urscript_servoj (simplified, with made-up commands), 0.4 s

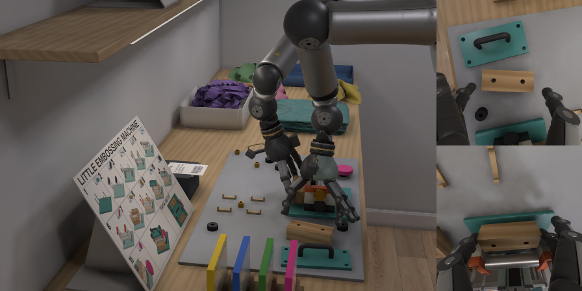R joints 87 -4 -127 67 -62 31 -108, 460 3 65, -38 -1 -93, 1 -100 1, 101, tips 0 -61 145, 23 78 145, 0 58 147, -23 78 145. L joints 94 13 -134 115 -69 -16 -3, 396 191 72, 9 33 -94, 97 -24 1, 118, tips 0 69 145, 23 -103 129, 0 -67 147, -23 -103 129. Torso joints 875. Base. Camera 337 1568 765, 19 -92 -35, -98 -21 -1
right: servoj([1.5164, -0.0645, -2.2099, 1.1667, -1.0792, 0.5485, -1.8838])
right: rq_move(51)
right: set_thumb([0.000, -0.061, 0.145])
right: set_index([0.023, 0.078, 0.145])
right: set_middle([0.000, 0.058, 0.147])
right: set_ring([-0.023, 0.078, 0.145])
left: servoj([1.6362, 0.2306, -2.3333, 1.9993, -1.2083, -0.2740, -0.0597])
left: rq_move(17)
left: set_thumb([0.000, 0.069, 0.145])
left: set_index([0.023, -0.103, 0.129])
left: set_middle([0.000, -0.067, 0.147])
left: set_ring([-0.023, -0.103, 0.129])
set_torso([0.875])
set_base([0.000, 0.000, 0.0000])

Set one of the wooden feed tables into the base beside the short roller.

right: servoj([1.4993, -0.0755, -2.2218, 1.1409, -1.0709, 0.5499, -1.8923])
right: rq_move(81)
right: set_thumb([0.000, -0.027, 0.144])
right: set_middle([0.000, 0.008, 0.140])
left: set_index([0.023, -0.102, 0.129])
left: set_ring([-0.023, -0.104, 0.129])
set_base([0.000, 0.000, 0.0001])
